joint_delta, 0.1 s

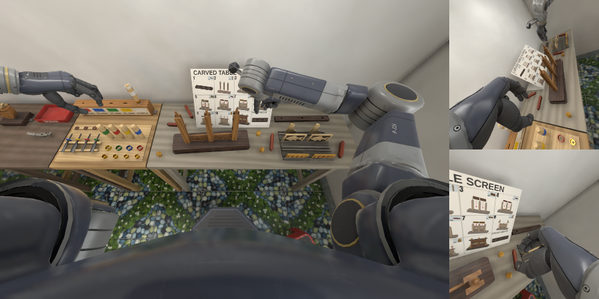R joints 26 83 -89 94 48 -105 111, 528 -146 256, 1 1 -100, 66 -75 0, 25, tips 15 27 124, 24 67 126, 6 67 125, -10 40 66, -21 39 60. L joints 82 75 -58 75 111 -94 -61, 442 426 358, 12 -17 -98, -55 81 -21, 37, tips 15 -21 124, 23 -73 125, 6 -73 125, -10 -40 66, -21 -39 60. Torso joints 652. Base. Head 0 62. Camera 98 1 714, 47 0 -88, 0 -100 0

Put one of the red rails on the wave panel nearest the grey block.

R504459478462480489564499t500500500i500500500m500500500r500500500l500500500 L500499500500499500500501t500499500i500500500m500500500r500500499l500500500 T501 B500500500
